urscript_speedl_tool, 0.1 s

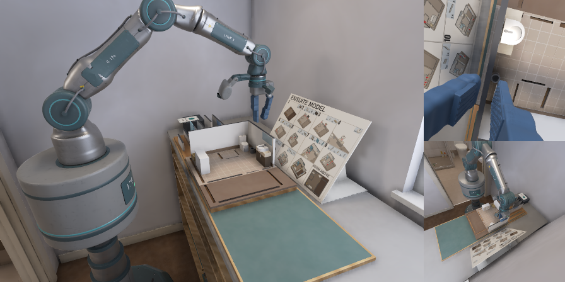R 160 355 992, 0 100 1, -97 0 -23, 17. Base. Camera 562, -3 41 91, 100 7 0

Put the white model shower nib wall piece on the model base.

speedl(in_tool([-0.070, 0.070, -0.021, 0.01, -0.05, 1.26]), a=5)
rq_move(206)
set_base([0.000, 0.000, 0.00])
